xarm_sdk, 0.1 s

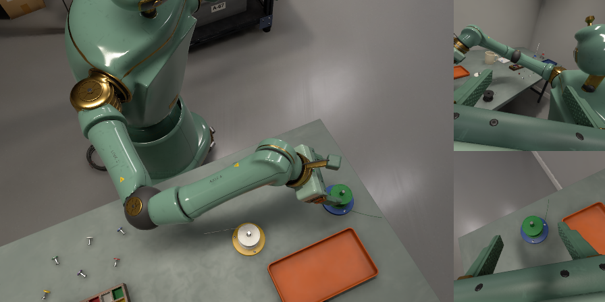R 733 -174 155, 56 39 -73, 58 -81 0, 86. L 405 131 354, -12 -99 -8, -99 11 5, 110. Camera 689 -535 908, -24 39 -89, 89 45 -4
right.set_servo_cartesian([733.4, -173.7, 154.6, 179.6, -42.9, 35.8])
right.set_gripper_position(663)
left.set_servo_cartesian([404.7, 130.7, 353.9, 147.6, -84.9, -64.3])
left.set_gripper_position(850)

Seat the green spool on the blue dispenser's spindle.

finish()
